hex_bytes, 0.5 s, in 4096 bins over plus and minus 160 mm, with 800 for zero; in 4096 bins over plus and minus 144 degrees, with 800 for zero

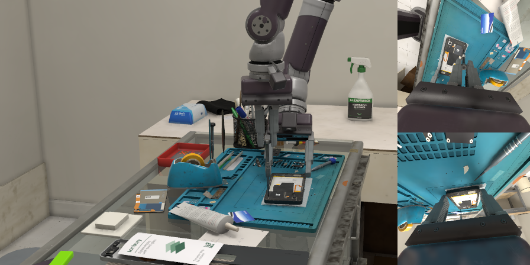R 178 458 1356, -12 80 -59, 98 0 -19, 74. L 121 356 1240, 1 100 0, -100 1 4, 14. Base. Camera 486, -1 26 96, 100 3 0

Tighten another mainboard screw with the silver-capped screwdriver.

80080080080080080046D8078067AA7FF7FF6D8FFF800800800
